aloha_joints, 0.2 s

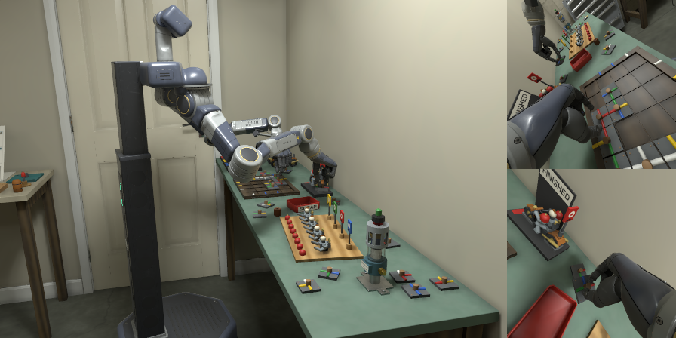R joints 63 54 -80 89 43 -62 17, 558 -294 97, 0 -1 -100, 100 9 0, 3, tips 16 33 124, 16 57 126, 7 45 64, -10 42 57, -22 41 52. L joints 14 51 -46 56 71 -86 -75, 534 44 68, -1 0 -100, 14 99 0, 19, tips 15 -23 124, 15 -71 126, 7 -43 72, -10 -41 63, -22 -39 59. Torso joints 611. Base. Camera -291 -1614 566, 38 89 -25, 92 -39 -2
[0.251, 0.891, -0.806, 0.975, 1.231, -1.503, -1.311, 0.20, 0.015, -0.023, 0.124, 0.015, -0.071, 0.126, 0.007, -0.043, 0.072, -0.010, -0.041, 0.063, -0.022, -0.039, 0.059, 1.100, 0.951, -1.395, 1.560, 0.752, -1.089, 0.298, 0.03, 0.016, 0.033, 0.124, 0.016, 0.057, 0.126, 0.007, 0.045, 0.064, -0.010, 0.042, 0.057, -0.022, 0.041, 0.052, 0.611, 0.000, 0.000, 0.000]

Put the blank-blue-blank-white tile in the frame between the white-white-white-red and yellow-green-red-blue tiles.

[0.417, 0.793, -0.806, 1.217, 1.146, -1.511, -1.097, 0.20, 0.015, -0.022, 0.124, 0.015, -0.071, 0.126, 0.006, -0.043, 0.074, -0.010, -0.041, 0.065, -0.021, -0.040, 0.058, 1.070, 0.979, -1.427, 1.555, 0.984, -1.039, -0.029, 0.00, 0.016, 0.041, 0.122, 0.017, 0.049, 0.123, 0.007, 0.045, 0.064, -0.010, 0.042, 0.057, -0.021, 0.041, 0.052, 0.611, 0.000, 0.000, 0.000]
